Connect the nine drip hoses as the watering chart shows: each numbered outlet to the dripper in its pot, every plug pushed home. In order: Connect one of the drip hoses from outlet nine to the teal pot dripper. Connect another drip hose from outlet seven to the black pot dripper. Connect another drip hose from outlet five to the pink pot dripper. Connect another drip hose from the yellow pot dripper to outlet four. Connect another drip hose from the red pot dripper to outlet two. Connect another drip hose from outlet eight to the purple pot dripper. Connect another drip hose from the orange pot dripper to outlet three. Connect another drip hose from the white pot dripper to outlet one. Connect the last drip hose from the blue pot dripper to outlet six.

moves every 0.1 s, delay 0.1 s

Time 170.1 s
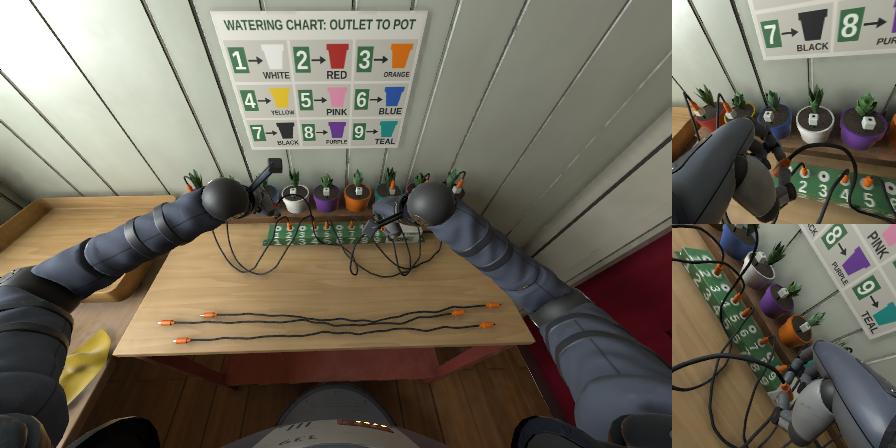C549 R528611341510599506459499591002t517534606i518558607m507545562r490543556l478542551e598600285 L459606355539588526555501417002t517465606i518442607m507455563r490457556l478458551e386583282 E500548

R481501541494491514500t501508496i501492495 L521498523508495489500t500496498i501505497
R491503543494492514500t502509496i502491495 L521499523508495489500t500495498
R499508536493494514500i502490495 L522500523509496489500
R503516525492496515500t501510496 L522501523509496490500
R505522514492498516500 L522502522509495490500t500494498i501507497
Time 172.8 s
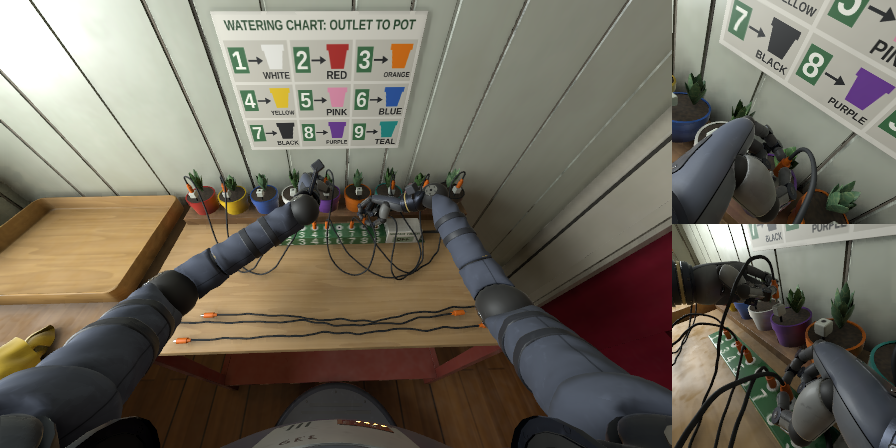C549 R519632366438569463444495583002t517534606i519557608m507545562r490544555l478542551e580608288 L491610391561545566573501432002t517465606i519442608m507455563r489457556l478458551e420603292 E500548

R498504500494499496500 L500506501501500497500
R499505500t501506497i501493496 L499504501
R500504500500500500500t501505498i500494497 L500504500
R501505500t501506498 L500504500
R502505500503500500500t501507497i501493497 L500504500501500501500t500495498
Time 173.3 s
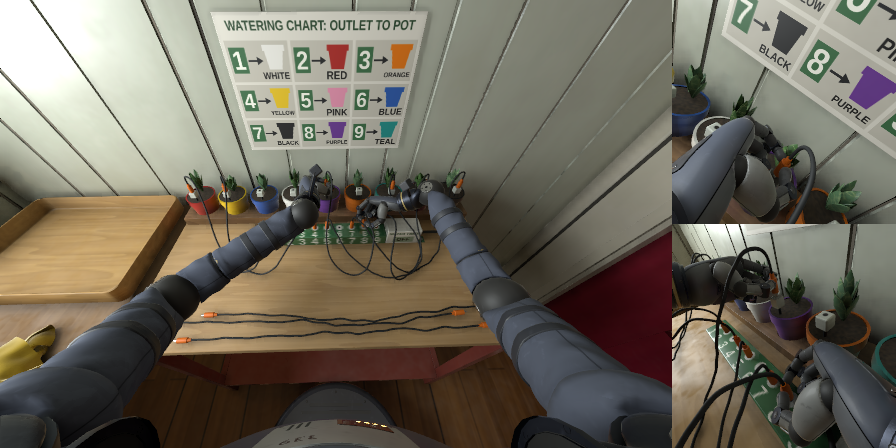C549 R519634366442570457444504583002t517534606i518557608m507545562r490544555l478542551e579606291 L492613391562541567573500432002t518466606i519442607m507455563r489457556l478458551e420605291 E500548

R502505501504500499500t501508496i501492496 L499504500502500502500t501494498i501506497e498499500
R502504500503500499500t501509496i502491495 L500504500t501492497i501507496
R501504500t501510495i502490494 L500503501500500501500t500491496i501508495
Rt501511495i502489494 Lt500490496i501509495
Lt500489495i502510494
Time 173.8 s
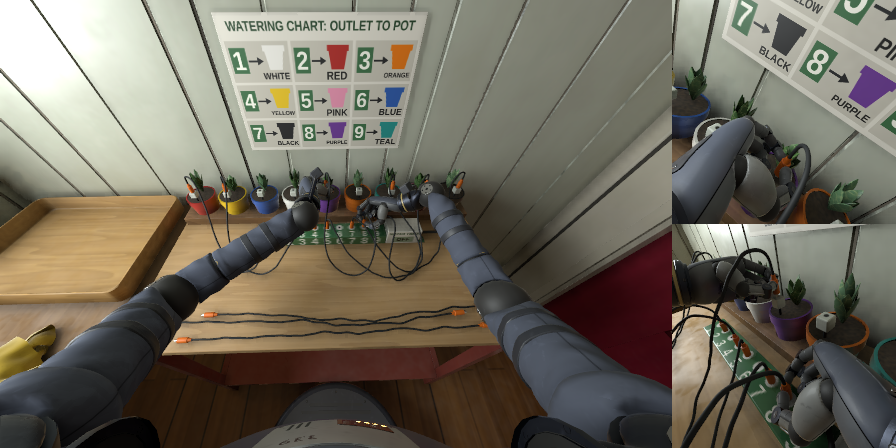C549 R519634367443572461444500583001t518535606i518557608m507545562r490544555l478542551e580607290 L491613391561541567573503432002t518465606i519442607m507455563r489457556l478458551e420605291 E500548

hold
hold
hold
R502504500501500501500t502514493i503487492m500500501r500499500 L500503500501499503500t500487493i501512493
R502504500502500502500t502520489i504482488r500499501 L500504500503499505500t501481488i502517488
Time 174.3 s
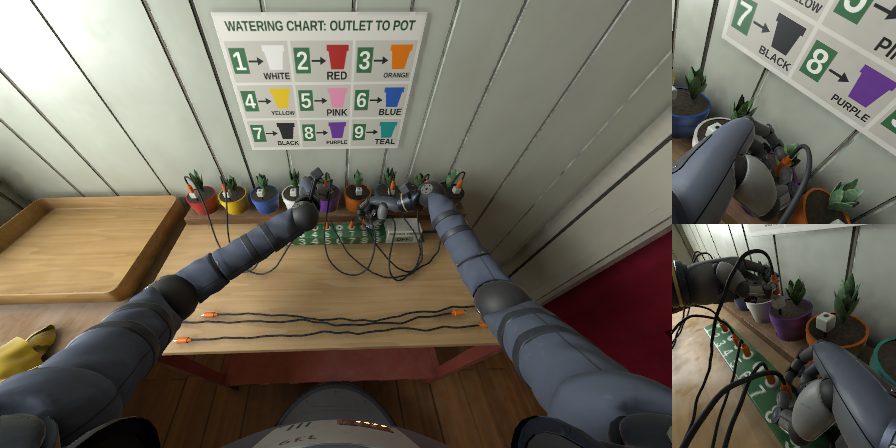C549 R519634367443572461444500583001t518535606i518557608m507545562r490544555l478542551e580607290 L492613391561541568573503432001t519465606i520443607m507455563r489457556l478458551e420605291 E500548

R502504500503500503500t502520488i504481487 L500506500502500504500t501480488i502518488
R502504500503500503500 L500508501501500503500
R502504501503500502500t502520488r499501500 L499510501501500502500
R502505501503500502500 L499511500501500502500
R501506501503500503500 L499512501
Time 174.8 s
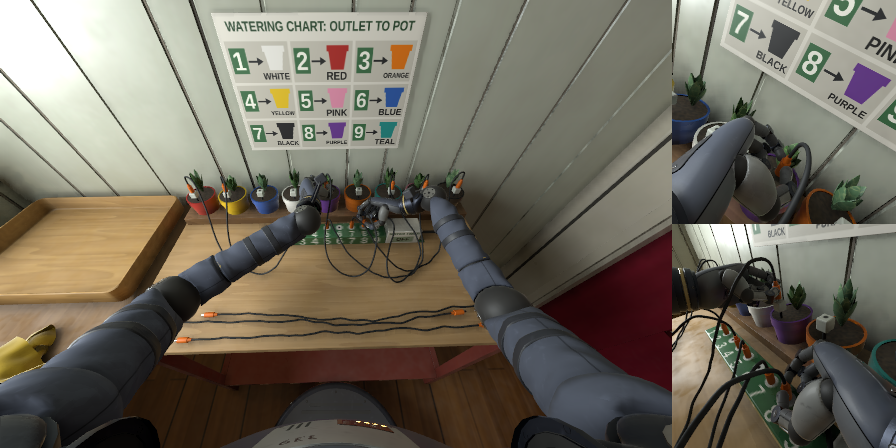C549 R519634367440572466444492582001t518535606i519558608m507545563r490543556l478542551e580609288 L491614391559541570573511432001t519465606i519442607m507455563r489457556l478458551e420605291 E500548

R501508501503500503500 L500513501500500502500
R501510502503500502500 L500512501
R501510502502500501500
R501511501502500502500
R501513501502500502500
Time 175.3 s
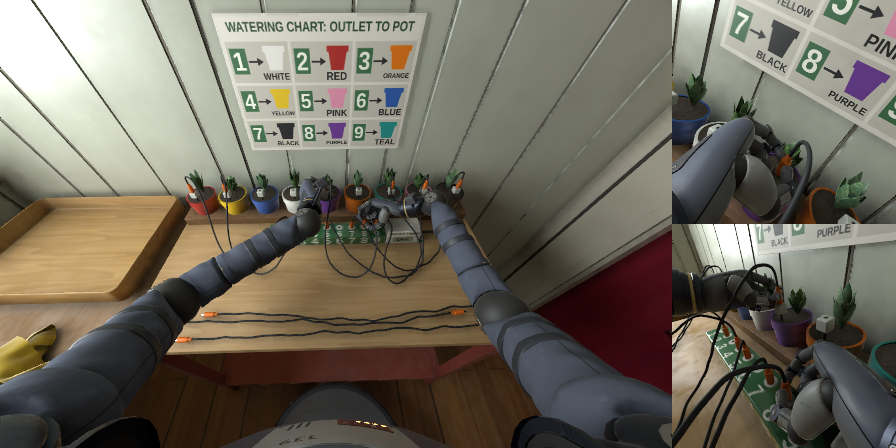C549 R519635368437571470444485582001t520536605i519557608m507545563r489543556l478542551e580610287 L491615391558541570573513432001t520465607i519442607m507455563r489457556l478458551e421606290 E500548

R501514501502500502500
R501511501502500502500
R501511501
hold
hold
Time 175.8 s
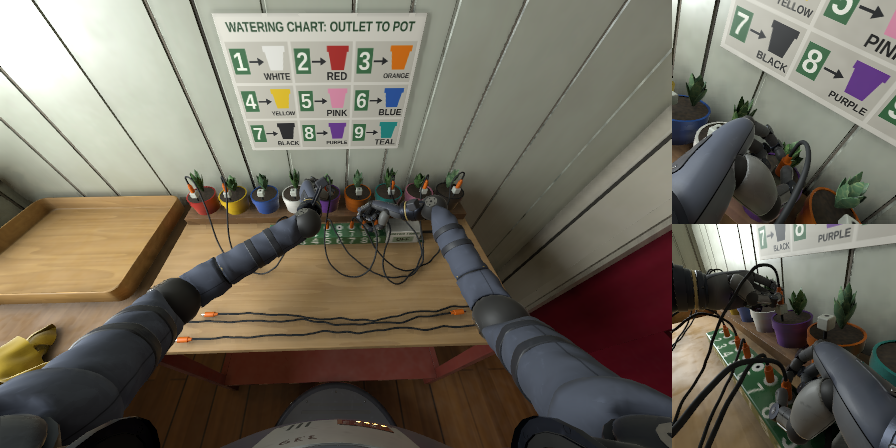C549 R519637368435571473445480581000t521537605i519557607m507545563r489543556l478542551e579612286 L491615391558541570573513432001t520465607i519442607m507455563r489457556l478458551e421606291 E500548

R501506501t499518490 L500505501t499484491i502515491
R501502500500500500500t498512494i502487492m500499502r500499501l500499501 L500501500500500500500t499495497i500506497
R501501500t497502499i500498498m500500506r500499504l501498505 Lt500501500i500499500
Rt497494503i499506500m500498508r500498505l501499505 L500501500t500502500i500498500
Rt496493501i498507500m500499508r500498507l501499507 Lt500504502i500497500
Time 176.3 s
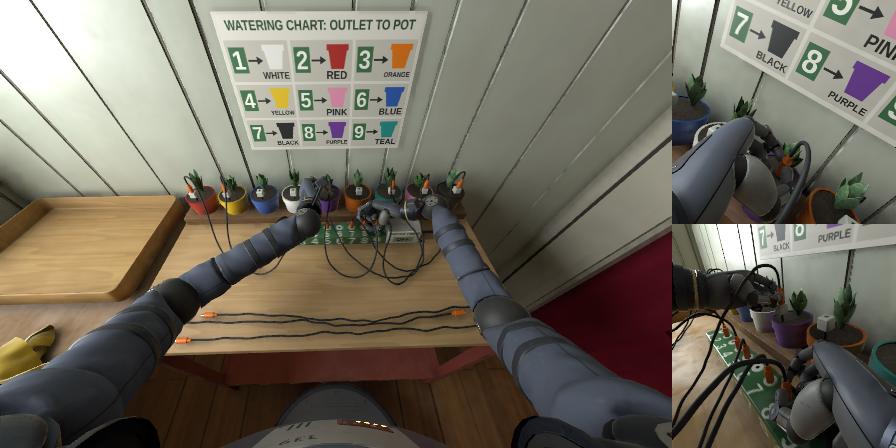C549 R519636367435571473445480581000t521536605i519558607m507544566r490542558l478540552e580612284 L491615390558541570573513432002t520465607i519442607m507455563r489457556l478458551e420606289 E500548

R500501500t497492501i498507500 L499500499t500505501i500496500
R501493500t498494500i499503500m499501503r501499503l501499503 L495498494t499504500i499495500m500501505r500502504l501502503
R503483499r500500502l500500501 L490495489498501501500t498502499i499497500m500502507r500501504l500501503
R506473499501501499500i500499500 L484491484495503502500m500502507r501502507l501502505e473490497
R509465497502501496500r500500501 L480486480492506504500m500500506
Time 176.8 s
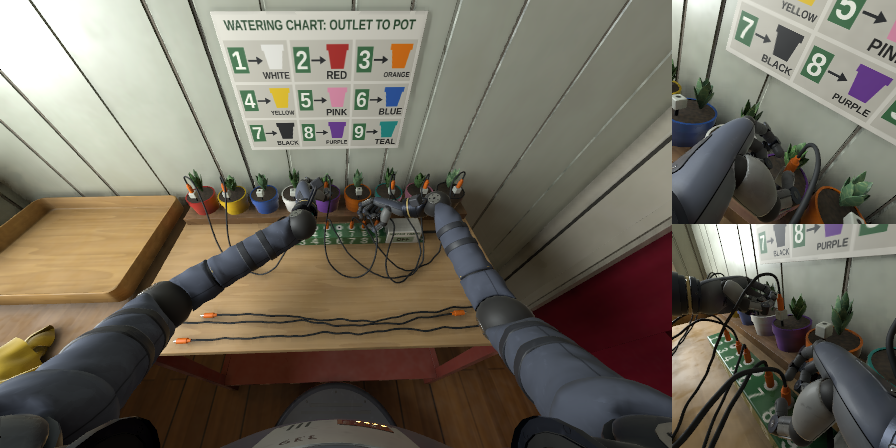C549 R520632366435571473445480581013t516527607i517566607m506544574r490540565l479539559e581612284 L488614386558544568572512431009t519471607i518436608m507457568r490459559l478460554e417606288 E500548

R510461487502503492500t501502500 L480487478489508506500m500499504r500500504l500500502
R511461475501506489500 L480489476488508508500m500499503r500500502l500500502
R514467467501508488500t501503500 L479491473487508510500r500500502
R519474465502508487500 L478494471487509510500l501501503e468473494
R526483466503508486500 L477497470488508511500r500500501l501500502e470473493
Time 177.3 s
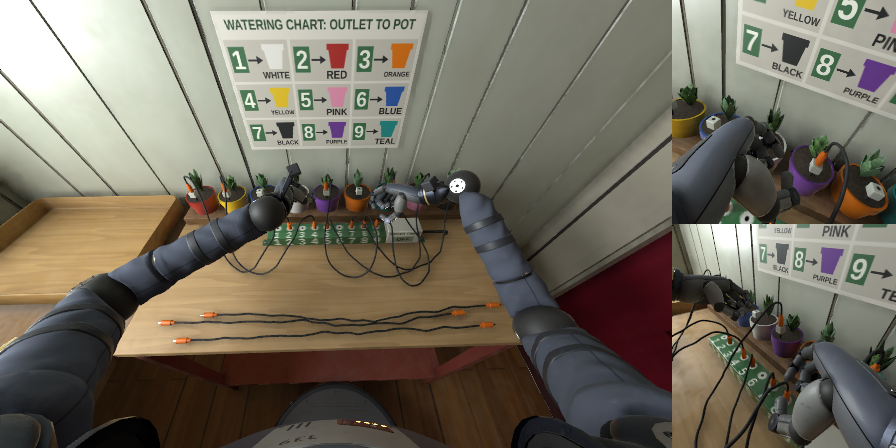C549 R528612355447583483451487586011t517529607i517565608m506544574r490540566l478539560e595609279 L477608372559565549560505420010t518471607i518436608m507457574r490460565l478461558e399595286 E500548

R532490469503509485500 L476498470488508512500r500500501
R536494471503509486500 L477499470488508512500
R539497472504508486500 L477499469489508512500
R540501472504508485500 L476500469489508512500
R540503473503509485500 L476501469490508513500
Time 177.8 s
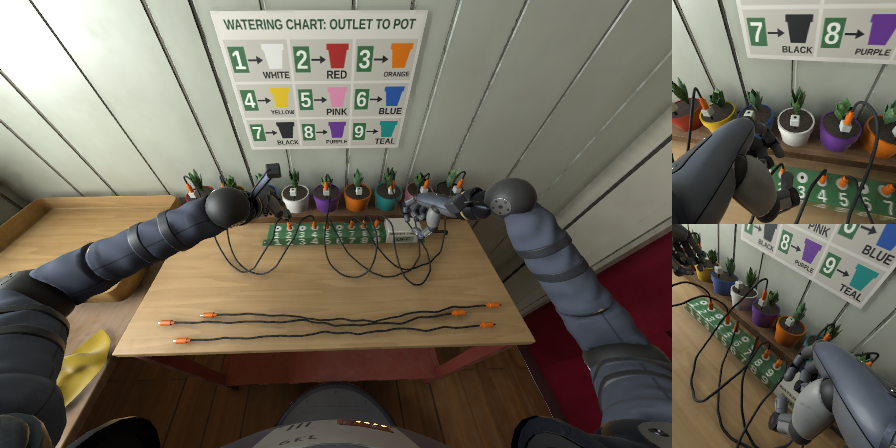C549 R548608339471596497463492593010t517529607i517565608m506544574r490540566l478539560e613602264 L463609354548584524547499412010t518471607i518436608m507457574r490460566l479461560e384582280 E500548

R540506474503508485500 L476503470490508513500
R540509474502508485500 L477505470490509513500e485483487
R539511474502508486500 L477505470491509514500e486483487
R539513475502508486500 L477507470492508514500
R538516475501508485500e514477465 L477508470492508513500
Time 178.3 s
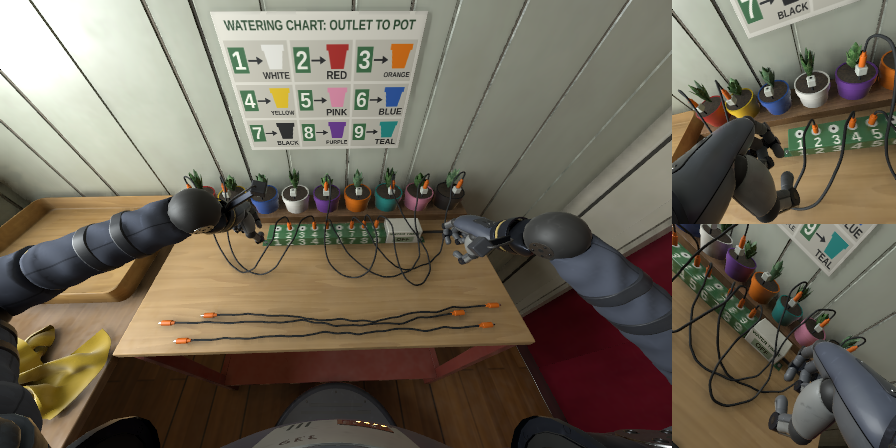C549 R571613325498600506477494597010t517529607i517565608m506544574r490540566l478539560e629590243 L449612336527596502534493406010t518471607i518436608m507457574r490460566l479461560e375574272 E500548

R536518476500508485500e509485466 L478510470492509514500
R536520476500507486500e501495465 L478511471492509514500
R536522477500507486500 L478512471493509514500
R533525478500507487500 L478514470494509514500
R529527481499506489500 L478514470494509514500
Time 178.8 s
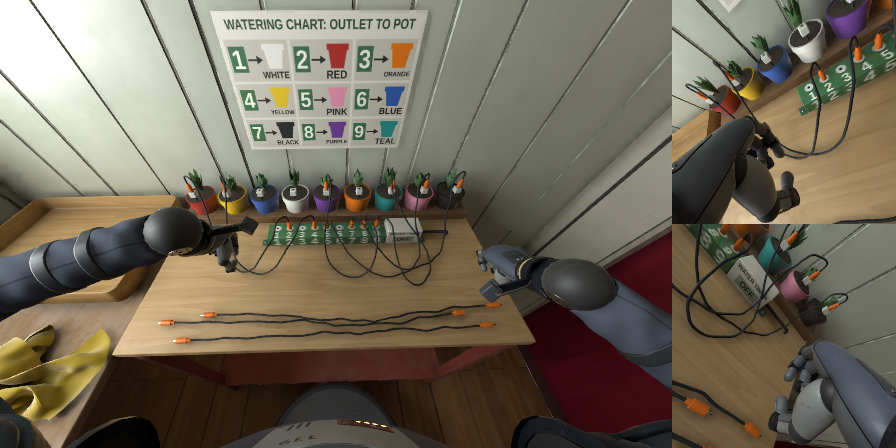C549 R593624312525597505490497599010t517529607i517565608m506544574r490540566l478539560e632584223 L436617318500599487520487403010t518471607i518436608m507457574r490460566l479461560e370569264 E500548

R521526486499505492500 L478516471494509514500
R513523492500503495500 L478518472495509514500
R506514496500501497500 L480521473495509513500
R501505499 L482522476494509512500
R500501500 L486522482497507509500
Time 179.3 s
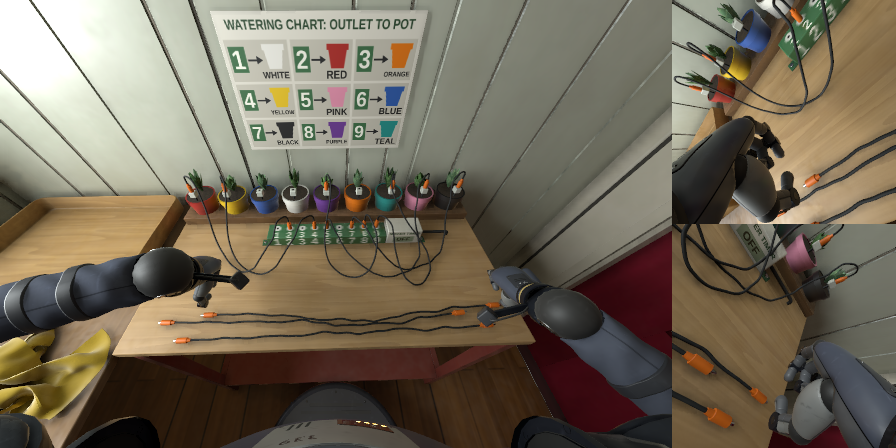C549 R601634307536593504496498600010t517529607i517565608m506544574r490540566l478539560e628589212 L423627302471593479507480402010t518471607i518436608m507457574r490460566l479461560e366567255 E500548

L492521488500504506500
L497513494
hold
hold
hold
R501506500500500498500 L498505501502501505500
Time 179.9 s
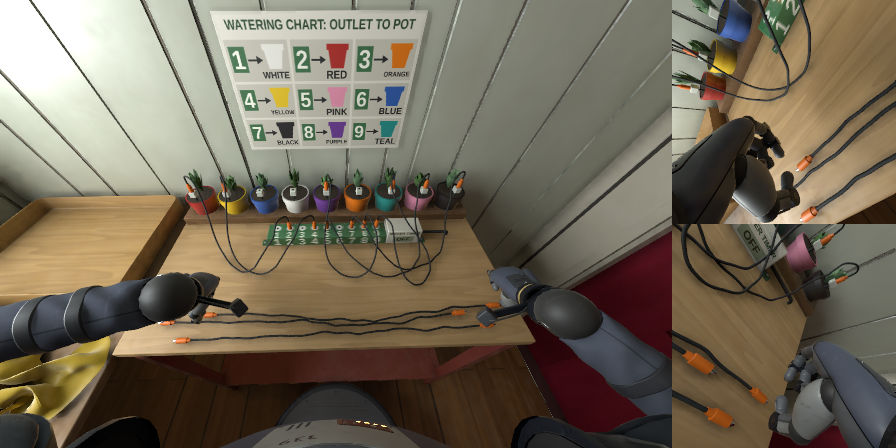C549 R601634307536593503496498600010t517529607i517565608m506544574r490540566l478539560e628589212 L420634298463591479504479402010t518471607i518436608m507457574r490460566l479461560e365569252 E500548

R502511500500499496500 L497511501504502510500
R502513500500499496500 L497514500508502511500e507514510
R502513500500499495500 L497514499511502510500
R502512500500499495500 L498514499511501509500
R501511500500499497500e499503501 L498515498509500508500
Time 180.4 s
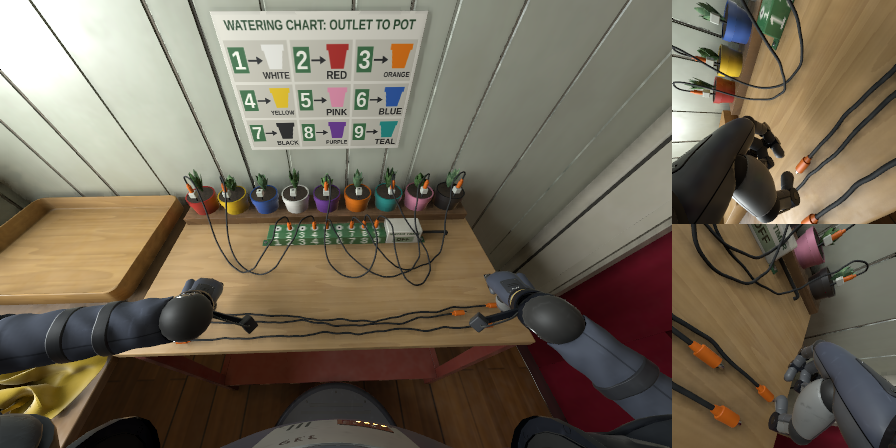C549 R602640307542591504494499600010t517529607i517565608m506544574r490540566l478539560e626591212 L418640298449586490503491400010t518471607i518436608m507457574r490460566l479461560e368575255 E500548

R501510500500499498500e499502500 L499516499506501506500
R501509500501500498500e498504499 L499515500504501504500
R500509500e497505499 L499509504
R501508500500500499500e497504499 L500503508
R501507500 L500500510
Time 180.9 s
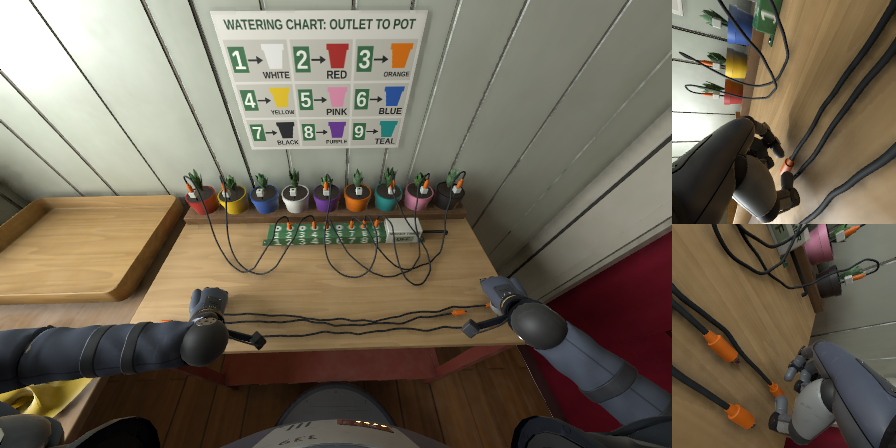C549 R603645307546589505494498600010t517529607i517565608m506544574r490540566l478539560e625593212 L417646298441581500503502400010t518471607i518436608m507457574r490460566l479461560e371582257 E500548

R500506500 L500500510
R500504500 L500499510
R500503500 L500500509
R500504500 L500504504
R500503500 L500507499
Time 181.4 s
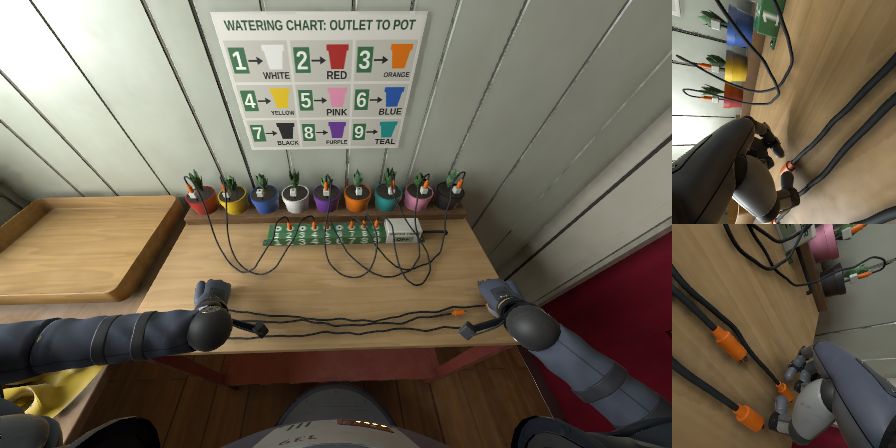C549 R603648307546588504493498600010t517529607i517565608m506544574r490540566l478539560e624595212 L417647304441581500503502400010t518471607i518436608m507457574r490460566l479461560e372582259 E500548

R500503499t500499500 L500505497
Rt501502499i501497499m500500499r500500499l501500499
Rt501505498i501494498m500500497r500500497l501500497
Rt501508497i501491497 Lt500497501i500504501
Rt501509497i501491497m500500497r500500497l501500497 Lt500496500
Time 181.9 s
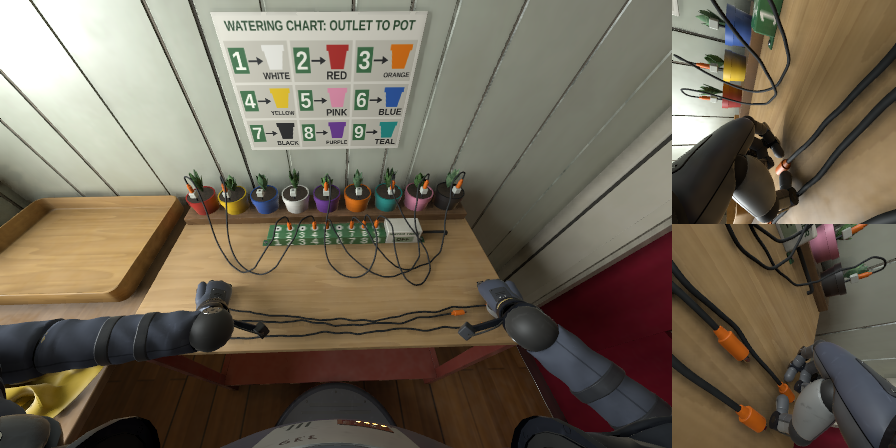C549 R603649307547588505493498600007t517531605i518563606m506544573r490540565l479539558e624595212 L417648304441581500503502400009t517470606i518436607m507457574r490460566l479461560e372583259 E500548

Rt501507498i501493498m500500497r500500497l500500498 Lt501496500i501505500
R500501500t501507498i501493498m500500497r500500497l500500498 Lt501497500i501505500
Rt501508497i501492497m500500497r500500497l500500498 Li501505500
Ri501491497m500500497r500500497l500501498 Lt501501500i500501500
Rt501509496i502491496m500500497l500501498 Lt501498498i501504498m500500499r500500499l500500499
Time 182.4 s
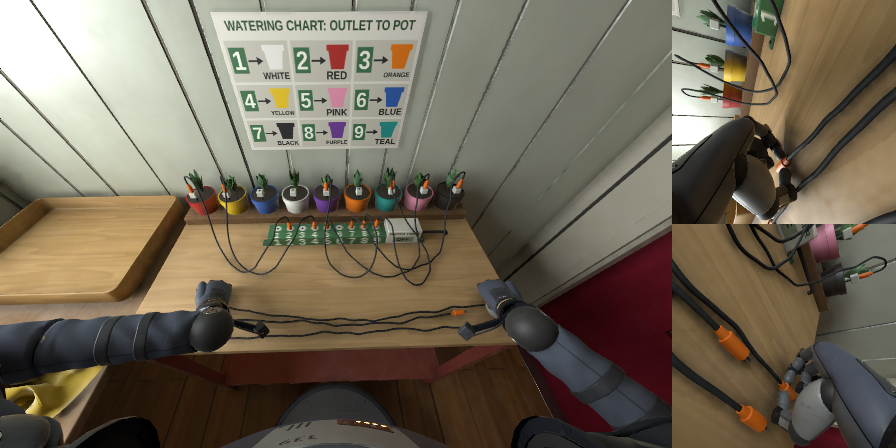C549 R603649307546588505493498600001t518535605i518559606m506544568r490540561l479539555e624595212 L417648304441581500503502400003t517466606i518439608m507457574r490460566l479461560e372583259 E500548

Lt501494496i501508496m500500497r500500497l500500497
R501501500i502491496m500501497r500501498l500501498 L500502499t501490496i502511495
R500497499500500501500 L501496498t501491496m500500497r500500497l501500497
R499492499499500502500 L502490496m500500497r500500497l501499498
R498488498499500505500t501508496r499501499l500501499 L504485492t501492496m500500497l501499498
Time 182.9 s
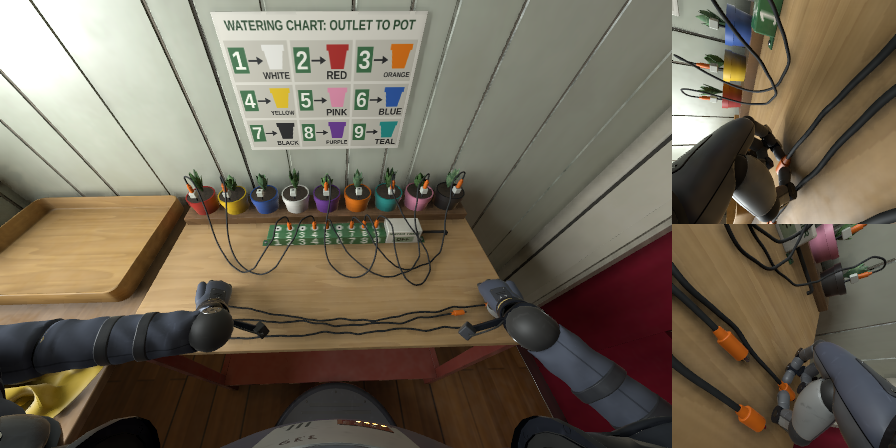C549 R603648307546589505493498600001t518535605i519559607m506545563r490541557l478541551e624595212 L417648304441581500503502400001t518465605i519441608m507457571r490460563l479461557e372583259 E500548

R497487498500500507500t501505498i500495498 L506484489t500496498i501506497m500500497r500500497l500500498
R497490498500500507500t501504498i500496498r500502499 L504490492t500497499i500505498m500500497l500500498
R496492498499499507500 Lm500500497r500500497l500500498
Rt500504498r500501500 L500500500m500500497l500500498
R499499500500500501500 Lt500496498r499499498l500499498
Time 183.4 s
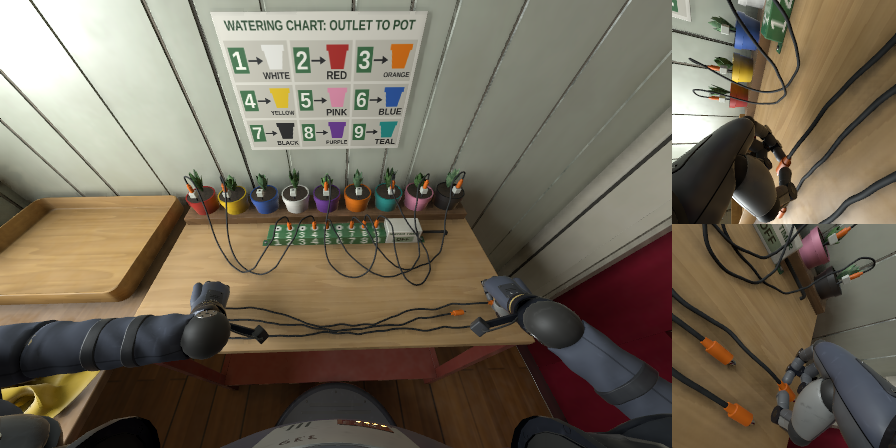C549 R601643306535594504493499600001t518535606i519559607m506545563r490543556l478542551e627589211 L419642300441581500503502400001t518465606i518442608m507456566r491460559l479460553e371582259 E500548

hold
Lt500495498i501506497m500499499
R501499501 Lr500499499l500499499
R500497505500501502500 L500499498503500501500
R499495509500502504500 L501498494507500502500
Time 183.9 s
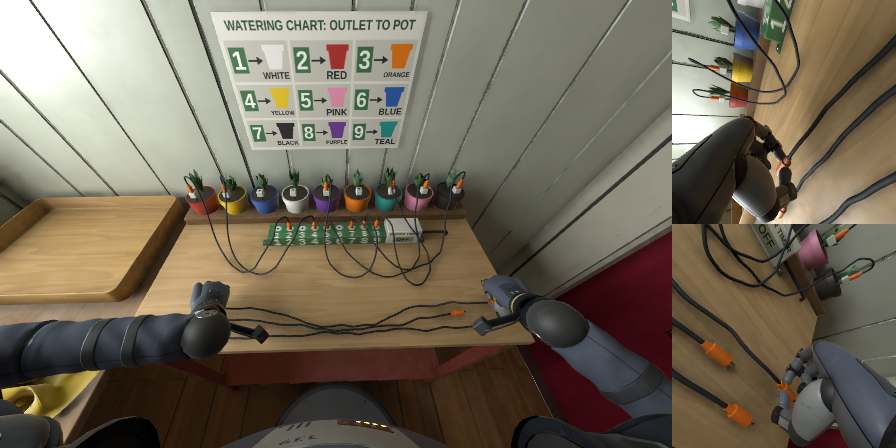C549 R601643306534594504493498600001t518535606i519559607m506545563r490543556l478542551e627589210 L419642300441581500503502400002t518465606i518442608m507456563r490459557l478459551e371582259 E500548

R499494511500502504500 L503498487510499503500r500498499
R499493512500502504500 L504498481512499504500
R500494510500502504500e505496511 L505499481511500504500e506525483
R500495507500501503500e504496508 L504500483509499504500t500493497i501507496e506532467
R499496506500501502500 L502501483508498504500t501492497i502508496e507531459
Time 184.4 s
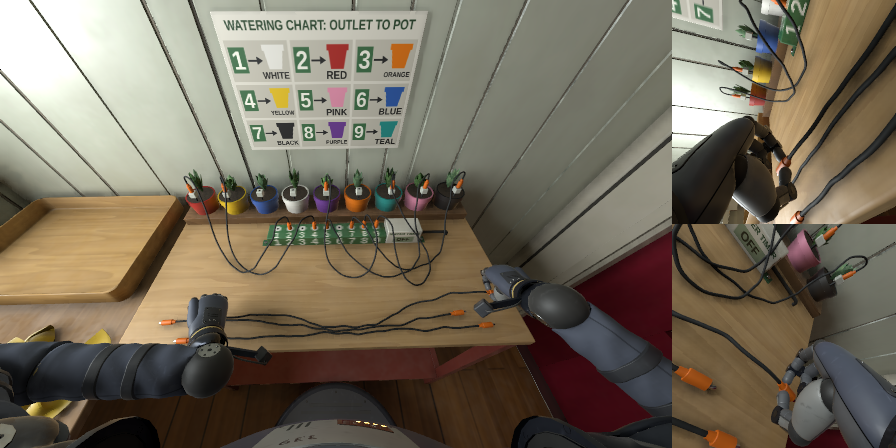C549 R600639311527596502497498600001t518535606i519559607m506545563r490543556l478542551e629588216 L420640294437576514503520402002t518465606i518442608m507455563r490457556l478458551e373589254 E500548

R499496506500501502500 L501501483507499505500t501491496i502509495e508525461
R499495508500501503500 L503503479508499506500t501490495i502510494e511525459
R500494511500501504500 L505507471510497507500t500492496i501509495e517528453
R500494511500502504500 L506511470510497507500t501490495i502511494e518523456
R499493510500502504500 L505515480507498506500e516516468
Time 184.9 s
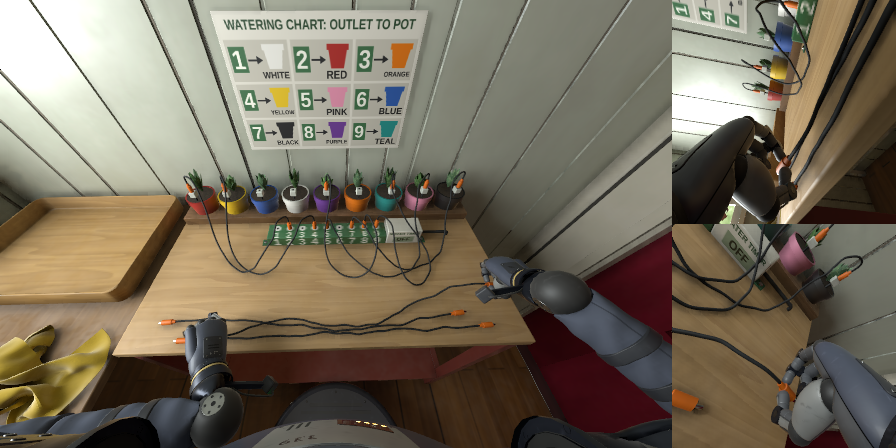C549 R600637316522598502499499600001t518535606i519559607m506545563r490543556l478542551e630588220 L422642282429567522504535407001t518465606i518442608m507455563r490457556l478458551e380605231 E500548

R499495508500501503500 L502513491504499504500t501491496i502510495e511509481
R500498505500501502500 L500507497t500494497i500506496m500499499
Lt500495498i500505497
hold
hold
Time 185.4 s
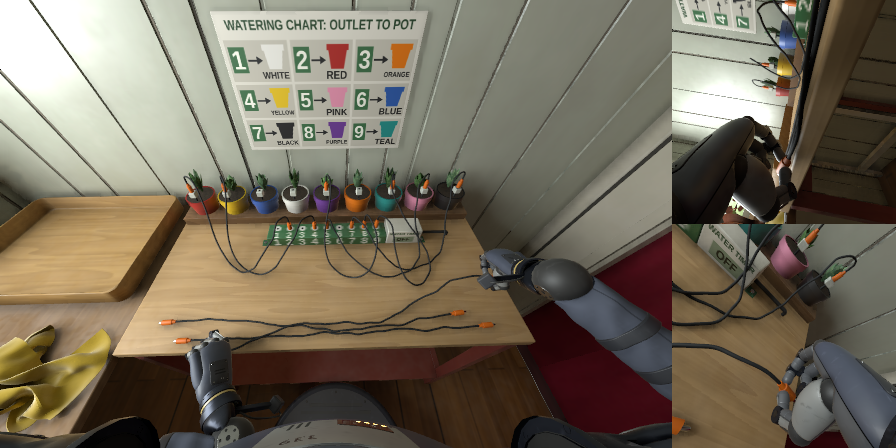C549 R599635319517599501502499600001t518535606i519559607m506545563r490543556l478542551e630588224 L423646277424560526503542409002t518465606i518442608m507455562r490457556l478458551e384609222 E500548

hold
hold
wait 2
L500503502t500497498i501504497m500501501r500500501
L499505503i501504498m500501502r500501501l500501501e502502495
L500504502t500498499i501503498m500501503r500501502l501501502e503502492
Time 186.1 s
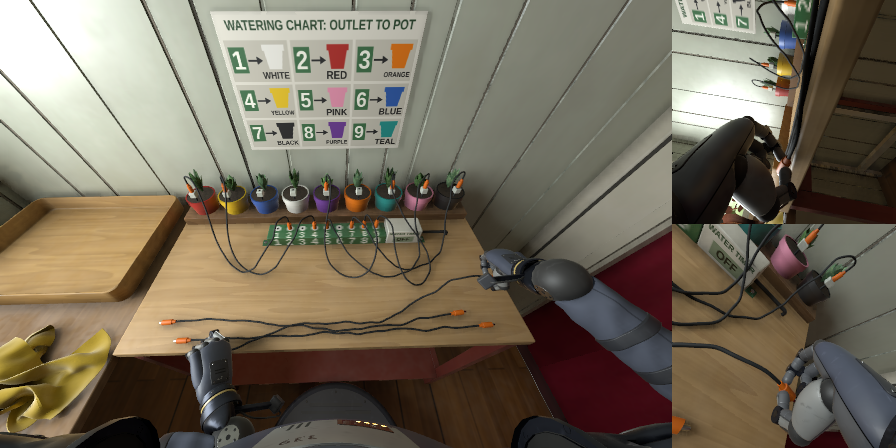C549 R599635319517599501502499600001t518535606i519559607m506545563r490543556l478542551e630588224 L423647277425560526503542409002t518465606i518442608m507455562r490457556l478458551e384610222 E500548

L500503500m500501503r500501503l501501503e503501493
L500503501m500500503e503501493
L500503501i500503499m500500502r500501502e503502493
hold
L500502500
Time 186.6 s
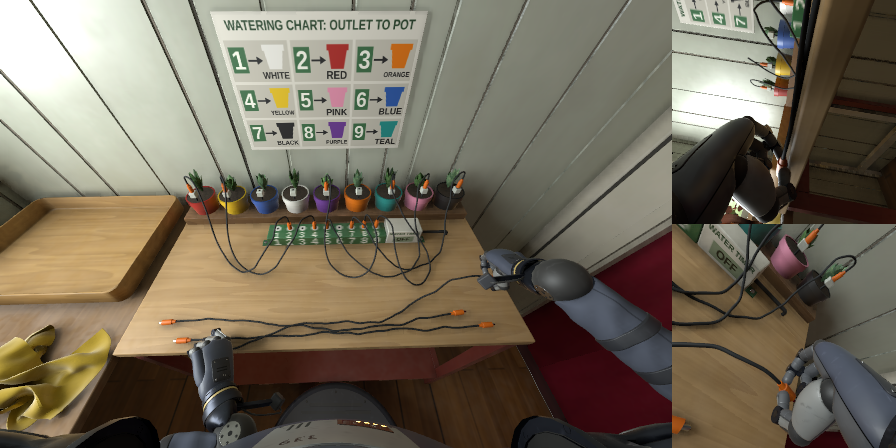C549 R599635319517599501502499600001t518535606i519559607m506545563r490543556l478542551e630588224 L423648278425560526503542409002t517465606i519441608m507456567r490458559l479459554e386610218 E500548

hold
hold
R497492503500500504500 L501495501499500499500t501496498i501506497m500500501r500500501l500500501e501499495
R493484506500501508500 L502489505497501498500t502492496i502509495m499500500r499500500e502499491
R490481509501503509500 L505486515494503496500t501491496i502510495m500500498r499499498l500500499e504501492
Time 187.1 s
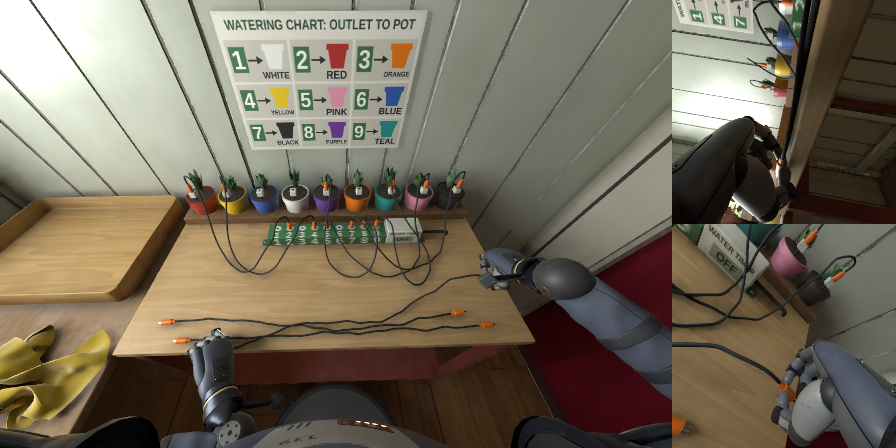C549 R599633320515599501502499600001t518535606i519559607m506545563r490543556l478542551e630588224 L423647278425561525503542409001t517465606i518442608m507456567r490459560l479459554e386610217 E500548

R486481513501503511500 L508487525491504494500t501494498i501506497m500500497l500499498e508507495
R482481517501504512500 L510490535488504493500t500496499i500504498m500500497r500499497e512513506
R480481519501505512500 L512493541486505492500t501495498i501505497m500499498l500499498
R478482521501505512500 L514491543486506490500t501494497i501506497m500499498r500499498
R477483521501505512500 L517487543487507489500t501492496i502507496
